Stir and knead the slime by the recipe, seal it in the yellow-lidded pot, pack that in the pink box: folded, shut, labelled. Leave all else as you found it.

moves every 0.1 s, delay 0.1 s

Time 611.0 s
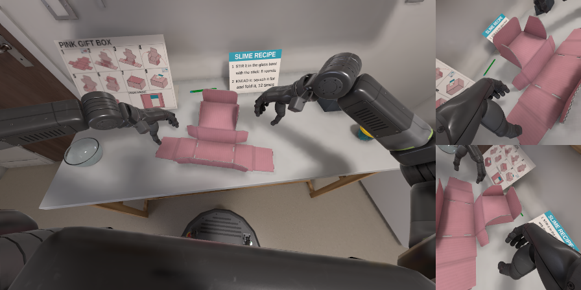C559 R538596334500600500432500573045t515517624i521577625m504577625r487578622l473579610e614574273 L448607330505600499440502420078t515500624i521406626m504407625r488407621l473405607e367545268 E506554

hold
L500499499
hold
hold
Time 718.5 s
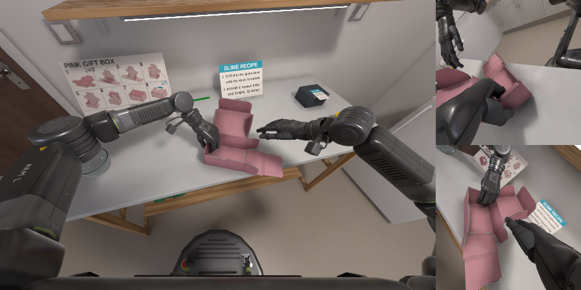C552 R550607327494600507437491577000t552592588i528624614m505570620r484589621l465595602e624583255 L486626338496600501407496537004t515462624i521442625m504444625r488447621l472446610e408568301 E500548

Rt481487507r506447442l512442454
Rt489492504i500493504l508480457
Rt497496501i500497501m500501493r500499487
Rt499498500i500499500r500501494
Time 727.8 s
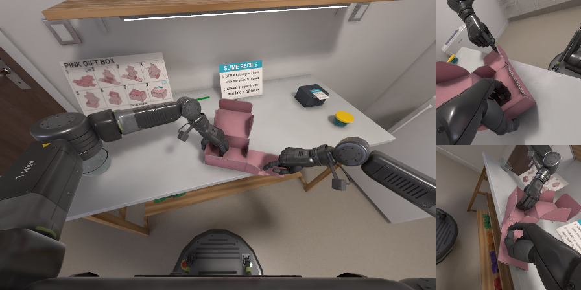C552 R556627307497600502408496539000t533578595i529610621m505540564r490537559l478537554e630575241 L492629337490599503403489522052t515487624i521420624m504420625r487419621l473417609e410566303 E500548

R472502484498499496500 Li500487501
R471502498
R480502503
hold
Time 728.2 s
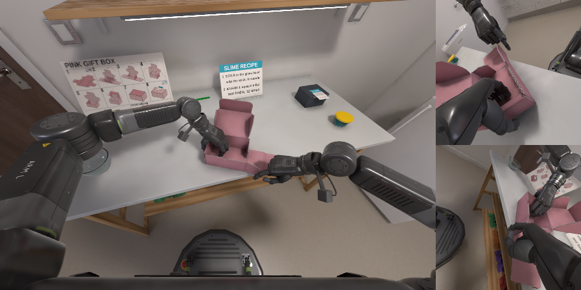C552 R546628303500600500408500538000t533578595i529610621m505540564r490537559l478537554e627582246 L492629337490599503403489522052t515487624i521419625m504420625r487419621l473417609e411566303 E500548

R499500501 Lm500498501
hold
R501499502
R507499509
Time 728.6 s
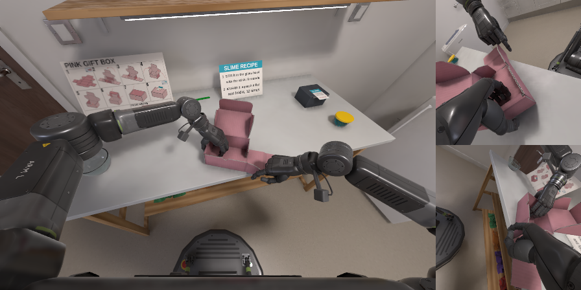C552 R546628304500600500408500538000t533578595i529610621m505540564r490537559l478537554e627582246 L492629337490599503403489522052t515487624i521420625m504420625r487419621l473417609e411566303 E500548

R513499518500500501500
R513499524
R507499527 Lm501498501
R498499527
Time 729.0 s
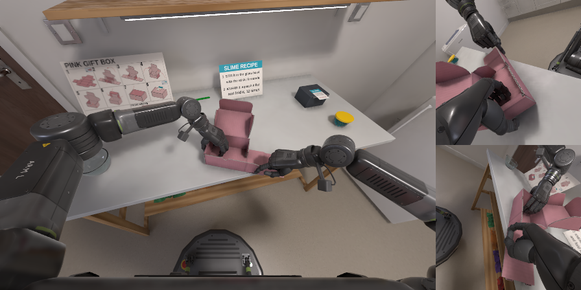C552 R550628312499600500408499538000t533578595i530610621m505540564r490537559l478537554e626584249 L492629337490599503403489522052t515487624i521420625m504420625r487419621l473417609e410566303 E500548

R492499526
R486499523i498500500
R481499520 Li499487501
R476499513i498501500
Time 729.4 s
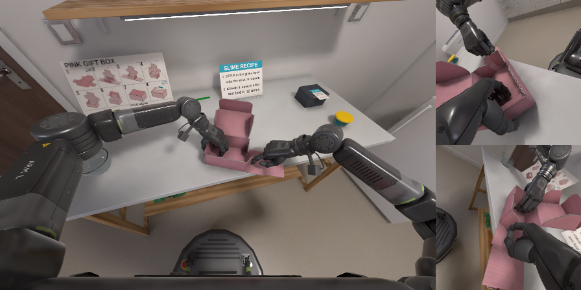C552 R545628321499600500407499538000t533578595i529608622m505540564r490537559l478537554e620590258 L492629337490599503403489522052t515487624i521420625m504420625r487419621l473417609e410566303 E500548

R473500507
R475500500
R477500495i500503499 Lm500499500
R480500491 Li500487499
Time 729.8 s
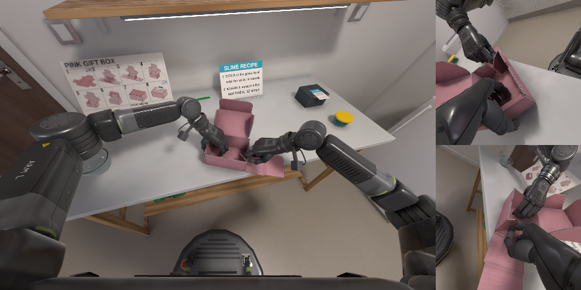C552 R535628322499600500408499538000t533578595i527608622m505540564r490537559l478537554e614594264 L492629337490599502403490522052t515487624i521420626m504419626r487419621l473417609e411566303 E500548

R484500489i501503499
R490500492 Lm499500500
Ri501502499
Ri501500500
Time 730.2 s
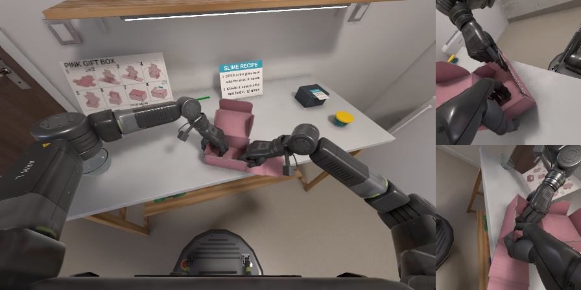C552 R531628319499600500408499539000t532578595i528611621m505540564r490537559l478537554e613595264 L492629337490599502403490523052t515487624i521420625m504419625r487419621l473417609e410566303 E500548

Ri500499500
Li500486500
Rt501501499i500499500 Lm499500501
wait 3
Rt501501498
hold
Li501485499
hold
R501500500
R509499507 Li501486500m500501501
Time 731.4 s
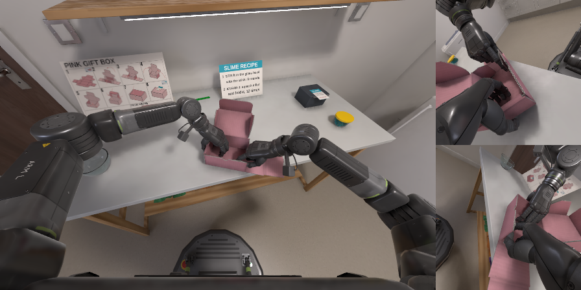C552 R531628319499600500408499539000t532578594i529610621m505540564r490537559l478537554e613595264 L492629337490599503403490523052t515487624i521419625m504419625r487419621l473417609e410566303 E500548

R518499513t501501499
R525499512
R526500506t500500501 Li501487501
R525500499
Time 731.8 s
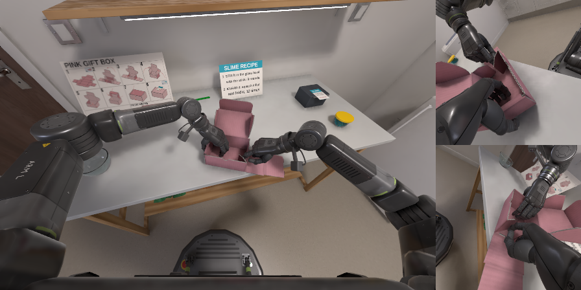C552 R539628322499600500408499538000t533579593i528610621m505540564r490537559l478537554e615593263 L492629337490599503403490523053t515487624i521419625m504419625r487419621l473417609e411566303 E500548

R522500495
R517500492
R513500491 Lm499501500
R507500494
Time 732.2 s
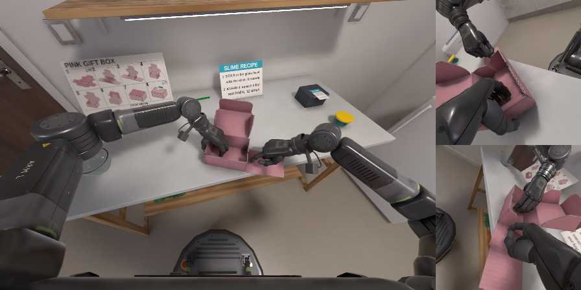C552 R547628320499600500408499538000t533578594i529610621m505540564r490537559l478537554e621588255 L492629337490599502403490522052t515487624i521419626m504420626r487419621l473417609e410566303 E500548

Li500488500
hold
hold
R520490491502495507500
R538479482504490515500 Lm500499500
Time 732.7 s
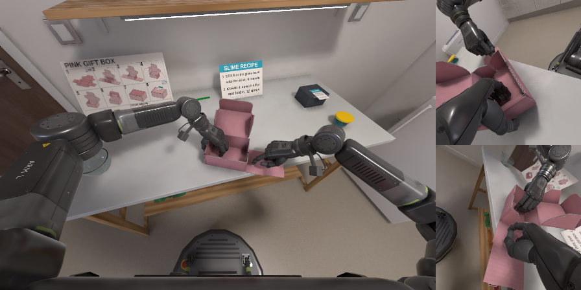C552 R548627319498600500407498537000t533578594i529610621m505540564r490537559l478537554e624586252 L492629337490599502403490522052t515487624i521419626m503420626r487419621l473417609e411566303 E500548

R537473482507489522500 Li500489500
R520476489507490524500
R508485496504493516500
Lm501499500
